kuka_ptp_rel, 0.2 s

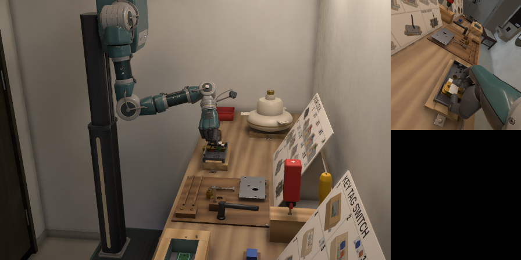R joints 1 3 -15 102 -37 -101 101, 444 -203 45, 19 -2 -98, 0 -100 2, 11, tips 18 29 106, 17 65 108, 6 44 65, -10 42 57, -22 41 52. Torso joints 890. Base. Camera 612 -1783 693, -15 93 -35, 99 15 -2

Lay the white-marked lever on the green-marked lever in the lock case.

PTP_REL {A1 0.88, A2 -0.33, A3 0.29, A4 -1.31, A5 -0.02, A6 -0.96, A7 -0.60}
GRIP(7.1)
